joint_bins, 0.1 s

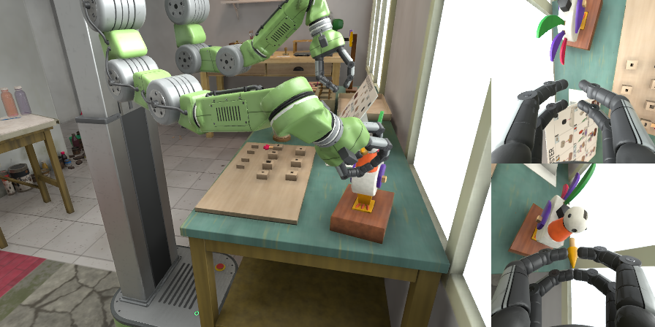R joints 27 12 57 34 86 -104 -7, 671 -275 216, 54 62 -57, 72 1 69, 9, tips 18 -13 130, 18 13 130, -18 6 131, -18 -6 131. L joints -16 3 75 53 52 -136 66, 599 47 300, 39 -13 -91, -92 0 -39, 15, tips 18 16 147, 18 -16 147, -18 -16 146, -18 16 146. Torso joints 718. Base. Camera 611 -918 490, -27 87 -41, 96 28 -4

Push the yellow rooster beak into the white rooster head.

128 128 128 128 128 128 128 0 128 128 128 128 128 128 128 128 128 128 128 128 122 142 117 119 123 137 124 32 128 128 128 128 128 128 128 128 128 128 128 128 128 128 128 128
